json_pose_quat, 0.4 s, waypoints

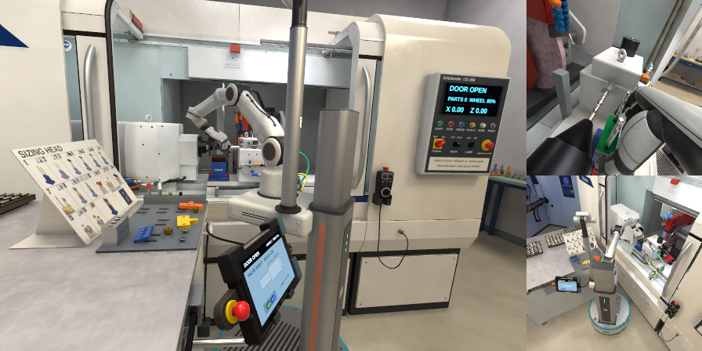R 672 -354 1073, 20 -26 -94, -78 -62 0, 68, tips 21 5 176, 21 128 178, 9 61 100, -14 57 87, -31 56 79. Base. Camera -393 911 1273, 49 -85 -20, -86 -51 4
{"arm": {"position": [0.672, -0.354, 1.073], "rotation": [0.074, 0.889, -0.427, 0.150], "gripper": 0.068, "thumb": [0.021, 0.005, 0.176], "index": [0.021, 0.128, 0.178], "middle": [0.009, 0.061, 0.100], "ring": [-0.014, 0.057, 0.087], "little": [-0.031, 0.056, 0.079]}, "base": [0.000, 0.000, 0.000]}

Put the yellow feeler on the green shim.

{"arm": {"position": [0.606, -0.270, 1.098], "middle": [0.009, 0.062, 0.105], "ring": [-0.014, 0.057, 0.093], "little": [-0.030, 0.055, 0.085]}}
